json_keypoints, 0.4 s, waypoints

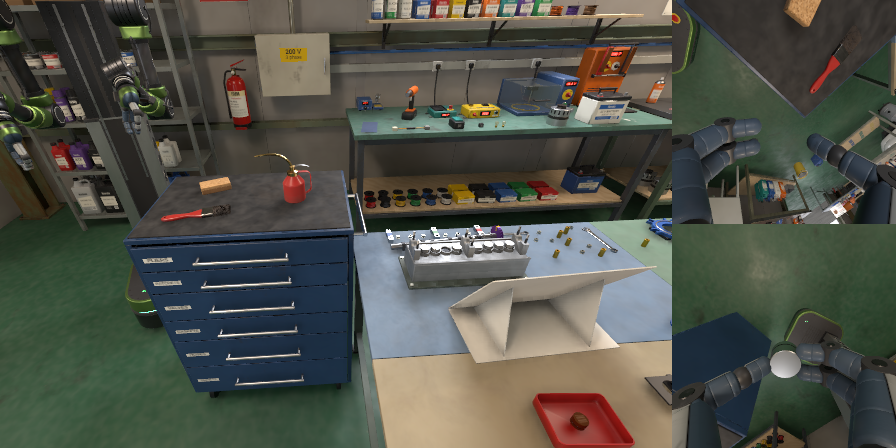R 400 -202 369, 0 0 -100, -86 -51 0, 22, tips 0 -20 129, 12 20 130, -12 19 130. L 505 180 465, 43 -4 -90, 83 41 38, 44, tips 0 31 129, 12 -30 131, -12 -30 131. Base. Camera 1765 428 802, -78 29 -56, 36 93 -2
{"right": {"points": [400.2, -202.6, 488.9, 418.5, -191.6, 369.0, 382.1, -213.1, 368.9], "thumb": [0.0, -20.0, 129.3], "index": [11.5, 19.9, 130.4], "middle": [-11.5, 18.9, 130.2]}, "left": {"points": [452.9, 185.6, 572.9, 531.3, 193.4, 476.9, 478.1, 167.2, 452.7], "thumb": [0.0, 31.0, 129.2], "index": [11.5, -29.8, 130.7], "middle": [-11.5, -30.4, 130.6]}, "base": [0.0, 0.0, 0.000]}

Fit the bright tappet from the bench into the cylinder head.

{"right": {"points": [397.7, -199.8, 490.3, 409.9, -192.9, 370.4, 386.1, -206.9, 370.3], "thumb": [0.0, -15.5, 127.7], "index": [11.5, 16.3, 128.7], "middle": [-11.5, 13.2, 127.7]}, "left": {"points": [450.2, 188.4, 573.3, 528.8, 196.0, 477.5, 475.5, 169.7, 453.2], "thumb": [0.0, 31.3, 129.4], "index": [11.5, -29.7, 130.8], "middle": [-11.5, -30.1, 130.5]}, "base": [-49.5, 112.6, -0.113]}
